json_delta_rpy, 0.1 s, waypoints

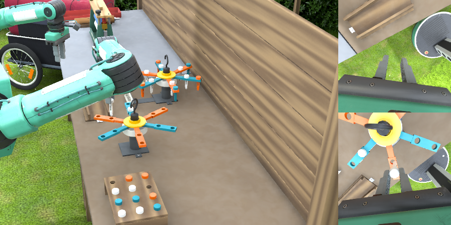R 513 -25 211, 1 0 -100, -72 -69 0, 21. L 439 345 255, 1 -1 -100, -77 -64 0, 28. Base. Camera -44 -1518 1038, 42 77 -49, 88 -47 1

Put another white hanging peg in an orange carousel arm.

{"right": {"position": {"x": 3.1, "y": 6.0, "z": 0.7}, "rotation": {"roll": 0.4, "pitch": -0.1, "yaw": 1.2}, "grip": 0.00}, "left": {"position": {"x": -0.2, "y": -0.8, "z": 0.3}, "rotation": {"roll": 0.2, "pitch": 0.2, "yaw": 0.3}}, "base": {"forward": 0.4, "left": -0.4, "turn_left": 0.0}}
